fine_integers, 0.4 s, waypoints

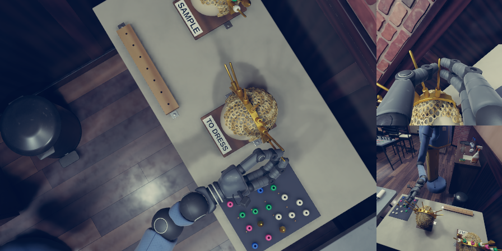R 604 -985 236, 49 -87 0, -55 -31 -78, 1, tips 0 -12 176, 15 11 178, -15 12 178. Base. Camera 574 -757 1520, 9 1 -100, -2 -100 -1
60426,-98543,23561,11975,-17734,21323,131,0,-1245,17632,1517,1118,17798,-1517,1154,17807,0,0,0

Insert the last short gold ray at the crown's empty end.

61138,-98140,22865,11978,-17737,21319,0,0,-532,17329,1517,448,17519,-1517,607,17589,11,0,1
